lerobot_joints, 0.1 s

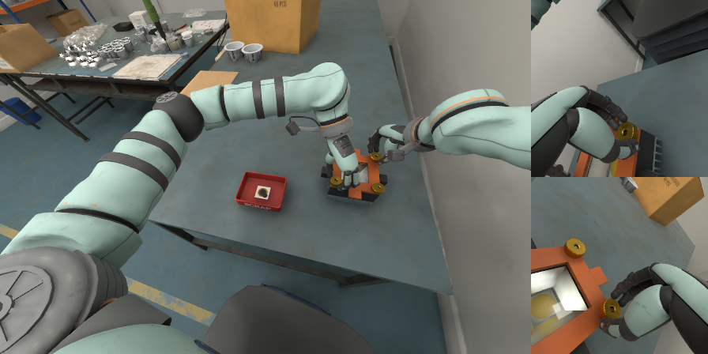R joints 95 60 -76 108 81 -68 70, 585 -89 89, 0 0 -100, 89 45 0, 26, tips 13 21 104, 19 60 105, 4 59 105. L joints 94 41 -68 88 145 -89 -40, 481 -4 88, 0 0 -100, 63 78 0, 25, tips 13 -21 104, 18 -60 105, 3 -59 105. Torso joints 132. Base. Camera 216 32 464, 49 29 -83, 36 -92 -11
{"right_j1.pos": 95.5, "right_j2.pos": 59.5, "right_j3.pos": -75.7, "right_j4.pos": 107.7, "right_j5.pos": 81.1, "right_j6.pos": -68.0, "right_j7.pos": 70.5, "right_grip.pos": 32, "right_thumb_x.pos": 12.7, "right_thumb_y.pos": 20.7, "right_thumb_z.pos": 103.9, "right_index_x.pos": 19.1, "right_index_y.pos": 59.9, "right_index_z.pos": 104.9, "right_middle_x.pos": 3.9, "right_middle_y.pos": 59.0, "right_middle_z.pos": 104.7, "left_j1.pos": 94.5, "left_j2.pos": 40.6, "left_j3.pos": -68.3, "left_j4.pos": 88.0, "left_j5.pos": 145.0, "left_j6.pos": -89.3, "left_j7.pos": -40.2, "left_grip.pos": 32, "left_thumb_x.pos": 13.2, "left_thumb_y.pos": -21.5, "left_thumb_z.pos": 104.2, "left_index_x.pos": 17.9, "left_index_y.pos": -60.2, "left_index_z.pos": 105.1, "left_middle_x.pos": 2.6, "left_middle_y.pos": -58.8, "left_middle_z.pos": 104.5, "t1.pos": 131.6, "forward.pos": 0.0, "left.pos": 0.0, "turn_left.pos": 0.0}

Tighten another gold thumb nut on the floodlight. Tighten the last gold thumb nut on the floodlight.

{"right_j1.pos": 95.5, "right_j2.pos": 59.5, "right_j3.pos": -75.7, "right_j4.pos": 107.6, "right_j5.pos": 81.2, "right_j6.pos": -68.0, "right_j7.pos": 70.3, "right_grip.pos": 47, "right_thumb_x.pos": 12.6, "right_thumb_y.pos": 12.7, "right_thumb_z.pos": 103.9, "right_index_x.pos": 18.3, "right_index_y.pos": 64.6, "right_index_z.pos": 105.0, "right_middle_x.pos": 3.9, "right_middle_y.pos": 64.0, "right_middle_z.pos": 104.7, "left_j1.pos": 94.5, "left_j2.pos": 40.6, "left_j3.pos": -68.3, "left_j4.pos": 88.0, "left_j5.pos": 144.9, "left_j6.pos": -89.2, "left_j7.pos": -40.1, "left_grip.pos": 46, "left_thumb_x.pos": 13.2, "left_thumb_y.pos": -13.5, "left_thumb_z.pos": 104.2, "left_index_x.pos": 17.9, "left_index_y.pos": -64.2, "left_index_z.pos": 105.0, "left_middle_x.pos": 2.6, "left_middle_y.pos": -63.6, "left_middle_z.pos": 104.5, "t1.pos": 131.6, "forward.pos": -0.1, "left.pos": -0.1, "turn_left.pos": 0.0}
